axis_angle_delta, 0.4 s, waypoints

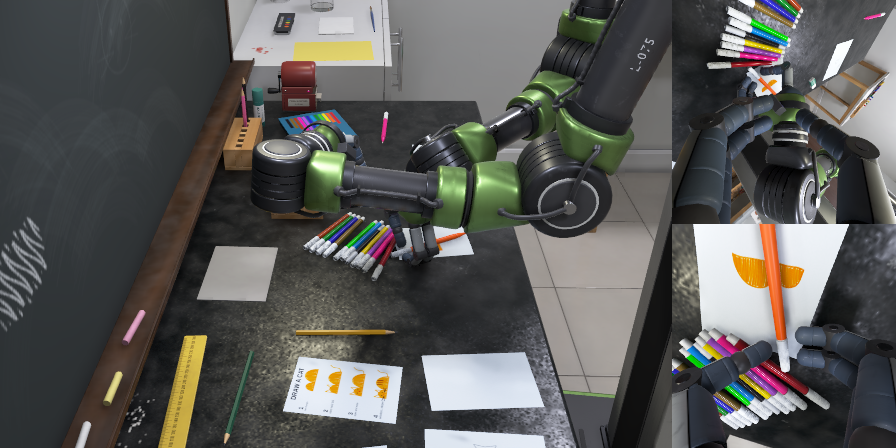R 368 -15 1, 5 -9 -99, -56 82 -10, 21, tips 0 -19 129, 12 18 130, -12 19 130. L 441 50 172, -36 -62 -70, 2 -76 65, 22, tips 0 20 145, 12 -19 147, -12 -19 147. Base. Camera 326 1044 734, 13 -83 -54, -99 -14 -2

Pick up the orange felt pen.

right position: 0.0 0.0 -0.1; rotation: -0.07 -0.97 0.24 0.2; gripper: 1.0; thumb: 0.0 0.5 0.0; index: 0.0 -0.5 0.0; middle: 0.0 -0.5 0.0
left position: 0.0 0.0 0.0; gripper: 2.2; thumb: 0.0 0.0 0.0; index: 0.0 0.0 0.0; middle: 0.0 0.0 0.0
base: 0.0 0.0 0.0
